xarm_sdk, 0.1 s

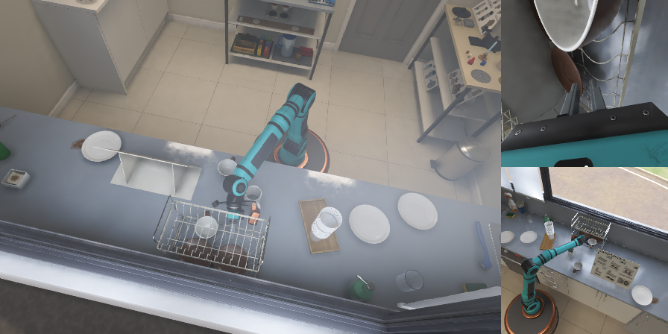R 898 -185 83, 73 19 -66, -64 -16 -75, 19. Base. Camera 1276 -74 1329, -51 -9 -86, -27 96 6
arm.set_servo_cartesian([897.6, -184.6, 82.6, -131.2, 0.0, -75.6])
arm.set_gripper_position(149)
base.move(0.0, 0.0, 0.0)

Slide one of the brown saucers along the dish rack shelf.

arm.set_servo_cartesian([924.9, -178.9, 69.7, -131.0, -0.1, -75.6])
base.move(0.0, 0.2, 0.0)
